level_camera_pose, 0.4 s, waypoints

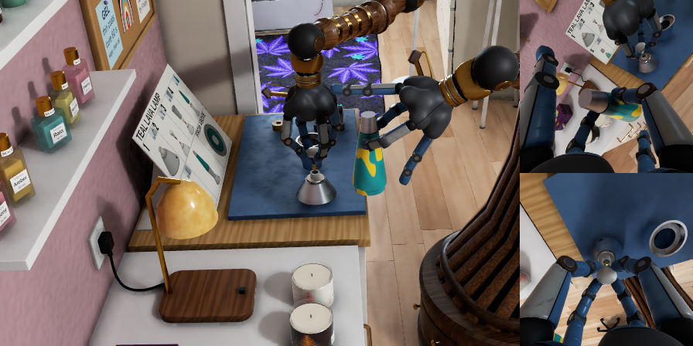R 45 850 1458, 0 100 0, 93 0 37, 34, tips 0 -26 178, 27 0 179, 0 27 178, -27 0 178. L 160 706 1253, -78 57 27, 33 0 94, 37, tips 0 26 178, 123 0 175, 0 -30 178, -123 0 175. Base. Camera 993, -5 53 85, 99 10 0
R511712614500600500593500537034t500500500i500500500m500500500r500500500 L540677563422557527533500594037t500500500i500500500m500500500r500500500 B500500500

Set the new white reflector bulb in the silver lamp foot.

R511715614500600500593500537019t500509495i486500493m500485493r513501494 L540676563422557527533500594022t499477487i506500495m502534479r494500495
